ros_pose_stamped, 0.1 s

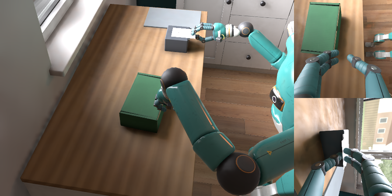R 468 -470 75, 98 1 -21, 21 -1 98, 0, tips 0 -7 145, 12 9 147, -12 9 146. L 519 107 156, 6 -43 -90, -100 3 -8, 20, tips 0 19 145, 12 -18 146, -12 -18 147. Base. Camera 457 860 951, 13 -69 -71, -98 -17 -1
right_pose: {position: {x: 0.4680, y: -0.4702, z: 0.0745}, orientation: {x: 0.550, y: 0.548, z: 0.449, w: 0.442}}
right_gripper: {position: 0.0000}
right_thumb: {thumb_x: 0.0000, thumb_y: -0.0074, thumb_z: 0.1451}
right_index: {index_x: 0.0115, index_y: 0.0091, index_z: 0.1470}
right_middle: {middle_x: -0.0115, middle_y: 0.0094, middle_z: 0.1464}
left_pose: {position: {x: 0.5189, y: 0.1073, z: 0.1557}, orientation: {x: 0.671, y: -0.708, z: 0.180, w: 0.128}}
left_gripper: {position: 0.0200}
left_thumb: {thumb_x: 0.0000, thumb_y: 0.0191, thumb_z: 0.1454}
left_index: {index_x: 0.0115, index_y: -0.0178, index_z: 0.1462}
left_middle: {middle_x: -0.0115, middle_y: -0.0183, middle_z: 0.1466}
base: {forward: 0.0000, left: 0.0000, turn_left: 0.000}

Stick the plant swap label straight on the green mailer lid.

right_pose: {position: {x: 0.4677, y: -0.4702, z: 0.0741}, orientation: {x: 0.550, y: 0.549, z: 0.449, w: 0.442}}
right_thumb: {thumb_x: 0.0000, thumb_y: -0.0011, thumb_z: 0.1413}
right_index: {index_x: 0.0115, index_y: 0.0007, index_z: 0.1432}
right_middle: {middle_x: -0.0115, middle_y: 0.0010, middle_z: 0.1435}
left_pose: {position: {x: 0.5189, y: 0.1072, z: 0.1558}, orientation: {x: 0.671, y: -0.708, z: 0.180, w: 0.128}}
left_gripper: {position: 0.0204}
left_thumb: {thumb_x: 0.0000, thumb_y: 0.0196, thumb_z: 0.1453}
left_index: {index_x: 0.0115, index_y: -0.0181, index_z: 0.1463}
left_middle: {middle_x: -0.0115, middle_y: -0.0182, middle_z: 0.1462}
base: {forward: 0.0000, left: -0.0002, turn_left: 0.000}
